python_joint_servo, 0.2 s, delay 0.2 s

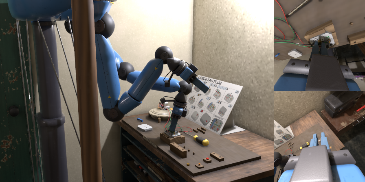R joints 27 1 144 1 -95 -1, 463 -406 348, 69 -33 -64, -43 -90 0, 14. L joints -42 43 41 1 -98 5, 467 -143 86, -21 16 -97, -61 -79 0, 11. Torso joints 832. Base. Camera -318 -1448 638, 40 89 -23, 91 -41 -2
right.servo_j([0.473, 0.015, 2.510, 0.025, -1.651, -0.019])
right.gripper.move(0.014)
left.servo_j([-0.738, 0.746, 0.711, 0.024, -1.717, 0.083])
left.gripper.move(0.011)
torso.move(0.832)
base.move(0.000, 0.000, 0.000)

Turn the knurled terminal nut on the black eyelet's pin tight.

right.servo_j([0.475, 0.014, 2.511, 0.026, -1.651, -0.019])
left.servo_j([-0.816, 0.669, 0.852, -0.185, -1.710, -0.787])
left.gripper.move(0.007)
